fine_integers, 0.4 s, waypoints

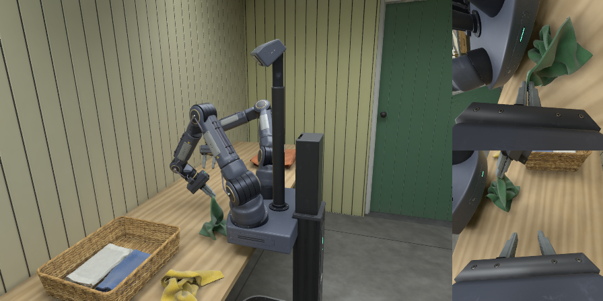R 430 -232 1030, -10 58 -81, 98 18 1, 42. L 300 0 973, -60 -29 -75, 68 31 -67, 3. Base. Camera -362 1303 1612, 39 -88 -28, -92 -39 -5
43041,-23221,102971,-16681,-20001,-5529,4192,30030,-39,97271,-14102,-22193,8539,286,0,0,0

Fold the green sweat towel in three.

42206,-22227,102842,-16501,-19053,-6336,4192,31786,2622,101584,-14881,-22720,7258,47,2,2,-1
